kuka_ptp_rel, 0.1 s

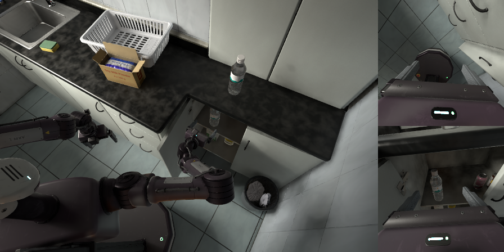R joints 52 110 -108 126 43 -52 87, 378 -580 696, 66 -66 -35, -71 -71 0, 110. L joints 152 -7 -126 108 -27 47 -149, 368 -70 798, 0 0 -100, 0 -100 0, 110. Torso joints 461. Camera -121 -430 1665, 48 -6 -88, -23 -97 -6

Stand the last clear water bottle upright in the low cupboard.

R: PTP_REL {A1 2.96, A2 4.45, A3 3.56, A4 2.67, A5 -9.90, A6 -0.54, A7 5.07}
